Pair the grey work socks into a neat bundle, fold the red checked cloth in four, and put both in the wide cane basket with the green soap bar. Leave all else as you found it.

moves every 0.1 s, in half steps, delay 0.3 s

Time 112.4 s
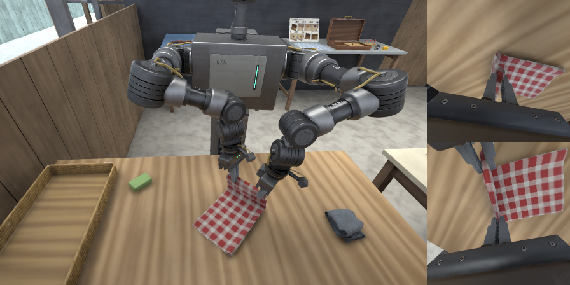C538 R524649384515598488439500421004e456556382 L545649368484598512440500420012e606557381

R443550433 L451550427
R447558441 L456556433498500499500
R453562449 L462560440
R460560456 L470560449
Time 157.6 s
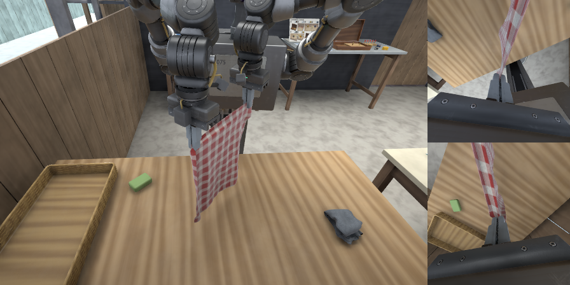C538 R493586355500600501582500443002e456502409 L532586412510599514418500558002e589501408

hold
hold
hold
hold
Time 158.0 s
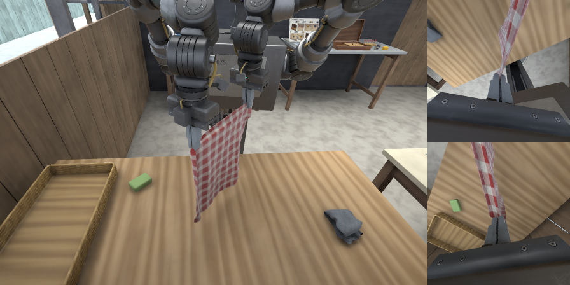C538 R493586355500600501582500443002e456502409 L532586412510599514418500558002e589501408

R511518490496502499500 L515520491499500496500
R527538482495502497500 L528540480498500493500
R540556473493502494500 L537556470498500493500
R543560470494502492500 L540560467496502493500
R545560470492500492500 L542562466496502493500
R544558472492502492500 L543562468494502492500
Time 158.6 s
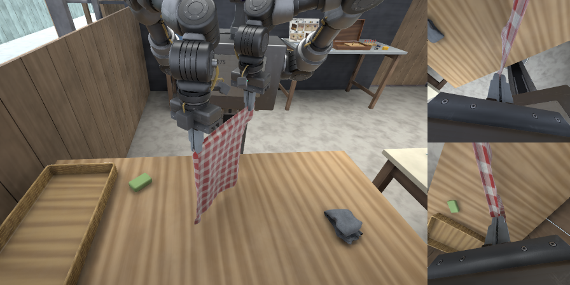C538 R496591354502600499582498443002e457506406 L535591410512599512418503557002e589503406

R547556471492502492500 L543560468494500492500
R547558471494500492500 L545560468494500492500e502526478
R547556469494500492500 L546558467494500492500
R545556468494500492500 L546558467494502492500
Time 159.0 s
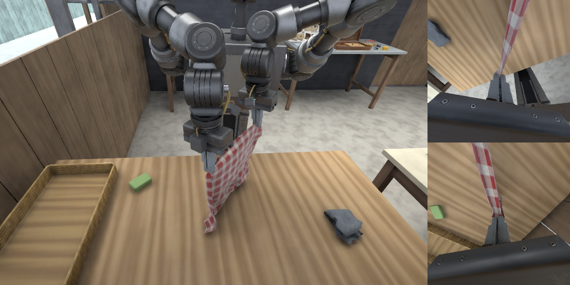C538 R505603348507600495581491442002e460515399 L543603403517598509419509558002e590509400

R545556468494500492500 L545558468494502492500
R543556468494500492500 L547556469494502490500
R545556468494500492500 L547556469494500490500
R546556467494500492500 L545556468494500492500
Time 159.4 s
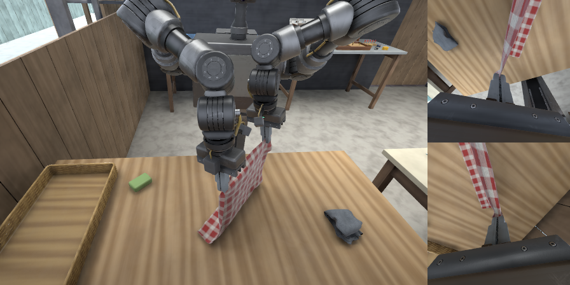C538 R514614342512599491581485443002e465524393 L552614396522597505420515558002e591515396

R546556467494500492500 L545556468494502492500
R545556468494500492500 L545554468494502492500
R545556468492500492500 L545556468494500492500e503538480
R543556468492500492500 L545556468494500492500e505538481
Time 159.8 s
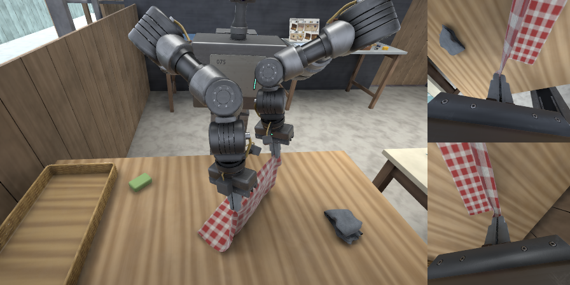C538 R523626335517598488580479444002e471535388 L561626390527596502421521557002e592523391

R543554470494500492500 L543554470494502492500e505538483
R538548473496500493500 L540546473496502493500
R525530482495500495500 L525530484497500495500
hold
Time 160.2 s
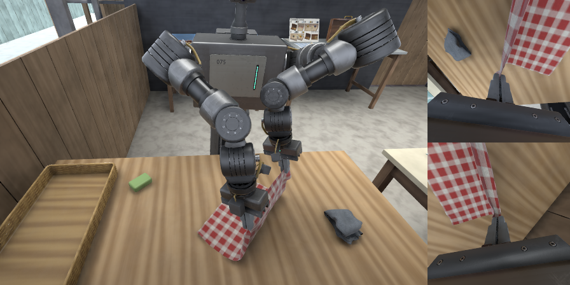C538 R532637329522596484579472445002e478547385 L571637384533595498423528557002e593531387

hold
hold
hold
hold
